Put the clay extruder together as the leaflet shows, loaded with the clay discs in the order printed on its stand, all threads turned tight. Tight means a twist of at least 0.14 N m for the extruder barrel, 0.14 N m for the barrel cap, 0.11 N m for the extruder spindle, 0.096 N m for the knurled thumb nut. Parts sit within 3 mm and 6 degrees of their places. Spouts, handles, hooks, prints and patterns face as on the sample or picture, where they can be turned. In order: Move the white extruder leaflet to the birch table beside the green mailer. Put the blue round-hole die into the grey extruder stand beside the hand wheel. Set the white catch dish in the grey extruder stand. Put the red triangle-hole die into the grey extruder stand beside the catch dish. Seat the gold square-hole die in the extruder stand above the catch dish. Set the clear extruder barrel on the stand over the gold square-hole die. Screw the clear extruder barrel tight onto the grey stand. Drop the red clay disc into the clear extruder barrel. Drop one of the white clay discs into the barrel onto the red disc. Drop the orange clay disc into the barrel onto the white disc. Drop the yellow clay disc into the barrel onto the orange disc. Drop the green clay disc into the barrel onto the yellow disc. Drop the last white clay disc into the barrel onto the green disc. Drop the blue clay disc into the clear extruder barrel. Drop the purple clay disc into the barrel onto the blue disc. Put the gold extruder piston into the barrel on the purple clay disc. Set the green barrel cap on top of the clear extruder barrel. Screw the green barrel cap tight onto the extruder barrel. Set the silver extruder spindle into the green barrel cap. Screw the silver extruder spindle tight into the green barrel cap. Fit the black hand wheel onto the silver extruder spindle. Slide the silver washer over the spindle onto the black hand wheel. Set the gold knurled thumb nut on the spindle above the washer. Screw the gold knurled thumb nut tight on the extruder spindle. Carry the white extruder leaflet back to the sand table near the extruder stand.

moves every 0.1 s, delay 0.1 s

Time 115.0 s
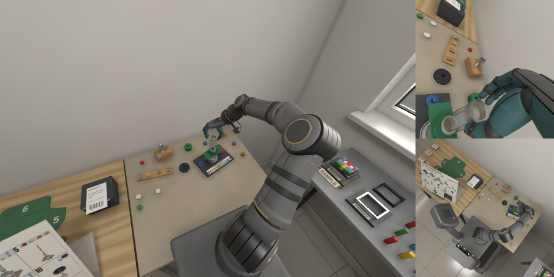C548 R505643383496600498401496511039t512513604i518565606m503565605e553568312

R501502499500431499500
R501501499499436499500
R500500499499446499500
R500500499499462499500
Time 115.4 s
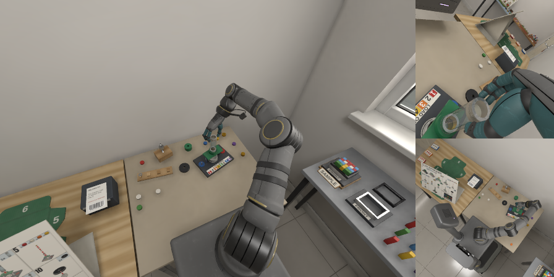C548 R506643383499600497422497437039t512513604i518565606m503565605e547583328

R499499499499479499500
hold
R500499500500497500500
hold
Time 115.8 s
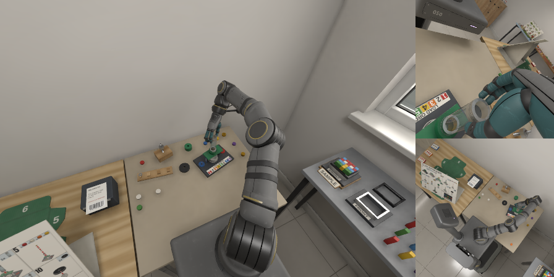C548 R506643383500600495441496419039t512513604i518565606m503565605e540589334

hold
Rt500503500i500497500m501497500
R500500500500501500500t500506500i500494500m501495500
Ri500494500m500495500
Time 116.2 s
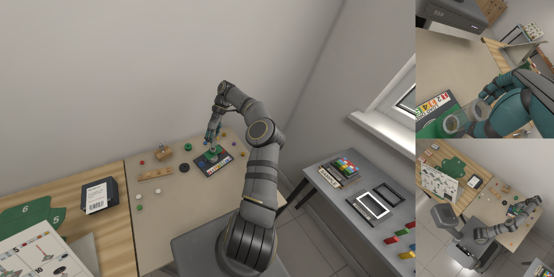C548 R506643383500600496442496419036t512515604i518563606m503564605e540589334

R500499500500502500500t500504500i500494500m500495500
Rt500499500i500494500m500495500
R499499500500503500500i500498500m500495500
R500500500500511500500t500501500i500497499m500499500
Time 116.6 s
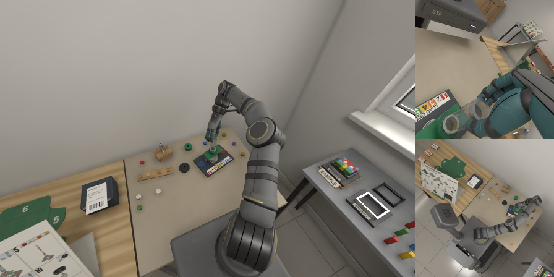C548 R506643383500600496440496420028t512517604i518558606m504558606e540588333

R500500501500523500500t501509499i500493498m500499499
R500500501500540500500t502516497i499488497m500496498
R500499501500555500500t502520495i499486496m500493497
R500499501500564500500t502518495
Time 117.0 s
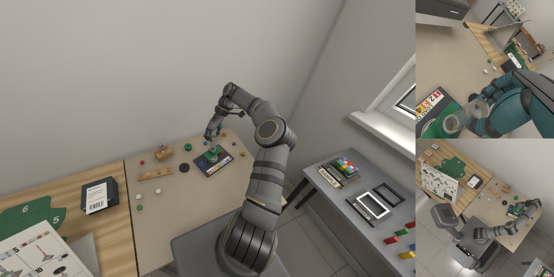C548 R506643383499600496419497442025t513519604i518557606m503557605e545585330

R500499501500569500500t502519495i499485495m500493498
R500499501500570500500
R500499501500570501500
R500500501500570501500
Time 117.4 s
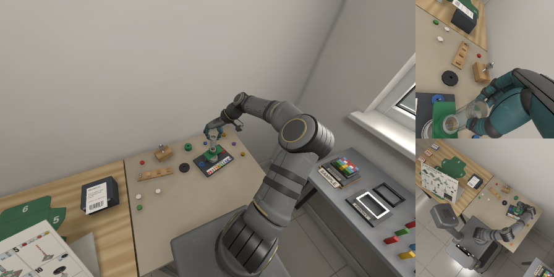C548 R505643383497600498402497517024t513519605i518556605m503556605e553570315

R500500501500568500500
R501500500500559500500
R501500500500549500500
R501501500500541500500
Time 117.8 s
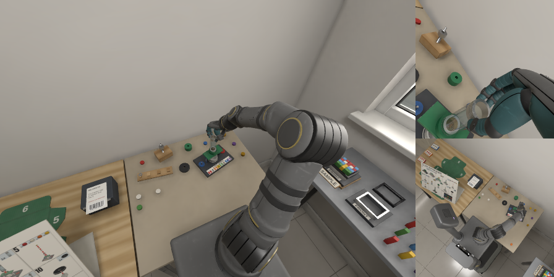C548 R505644383496600500441497580024t511519605i518555605m503556605e543556302

R501501500500536499500
R501500500501530499500
R501500500501525500500
R501500500500522500500
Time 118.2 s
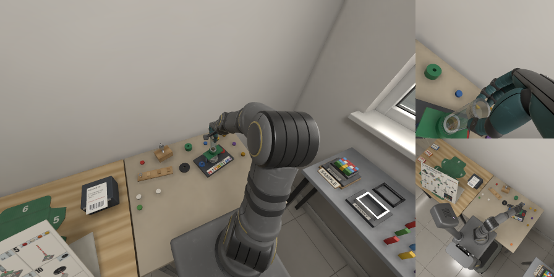C548 R506644383497600502478497598024t512519604i518556605m503556605e528550297

R500500500500520500500e471499495
R500500500500520499500
R501500500500520499500e475501497
R501500500499525498500
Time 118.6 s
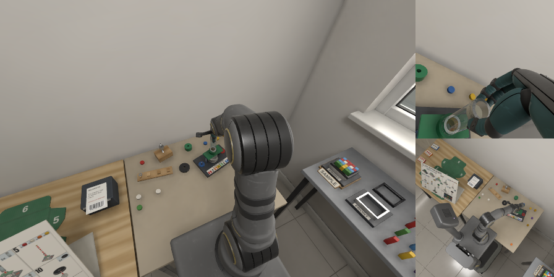C548 R505644383496600503503497600024t511520604i518556605m503556605e518550294

R501500501499534498500
R501500501500542498500
R501500501500551497500e459514506
R501499501500559497500
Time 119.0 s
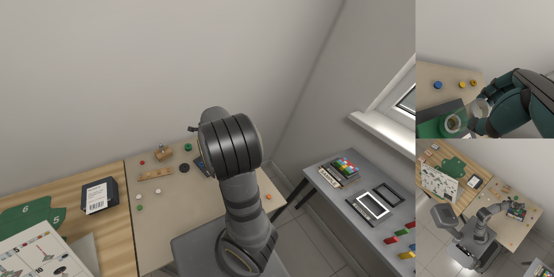C548 R506644383497600503542498591024t512520604i518556605m503556605e507551294

R501499501500565497500
R501500500500568498500
R501500500500569499500
R500500500500569499500t503520494m501495498
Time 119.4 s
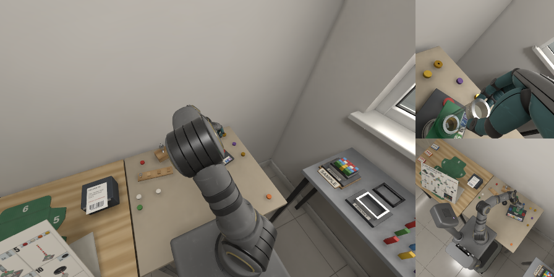C548 R506644384501600504593497537024t512519605i518556605m503556605e494559300

R500500500499562499500
R500500499499551499500
R500500500499534500500
R500500500500518500500
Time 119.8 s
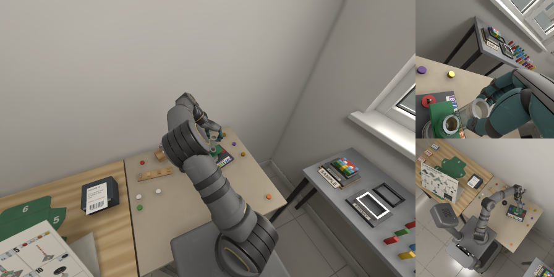C548 R506644383504600502595497469024t512519604i518556605m503556605e487573313

R500500500500507500500
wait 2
Rt503518495
Rt501509498i499493498m500497499
Rt500499500i500501500m500501500
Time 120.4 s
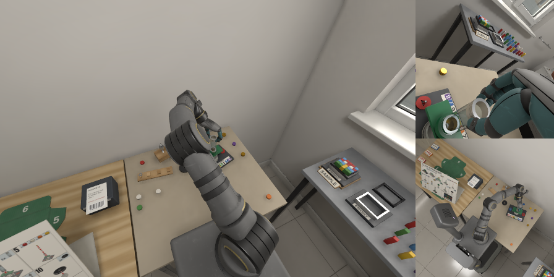C548 R506644383504600501591497459025t512519604i518556605m503556605e487576316

R500500500500499500500
R500500500500497500500t500499500i500501500m500502500
R501500500500488500500t500498500i500502500m500502500
R501500500500477500500t500497500i500503500m500503500
R501499500500460500500t500494500i500507500m500506500
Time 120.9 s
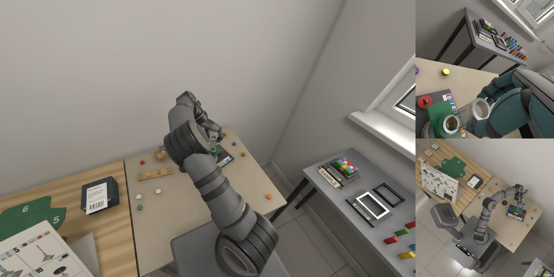C548 R506644383504600501594497466030t512517604i519559606m503559605e487575315

R501499501500445500500t501497500i499506500
R500499500500435500500
R499499500500431500500i499501500
R499500500500430500500
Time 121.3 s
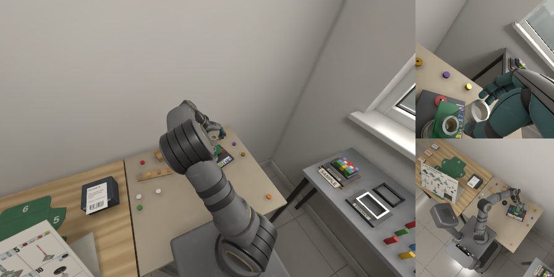C548 R507644384503600503596497528039t513513604i518565606m503564605e489564304

R499500500500431500500
R499501499500437501500t500501500
R499501499499444501500
R499501500500451501500
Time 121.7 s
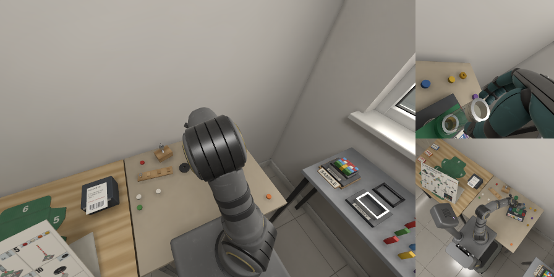C548 R506644384499600503548497588039t513513604i517565606m503565605e502553295

R499499501501461501500
R500498501501470500500
R501498501501476500500
R501499501500479500500
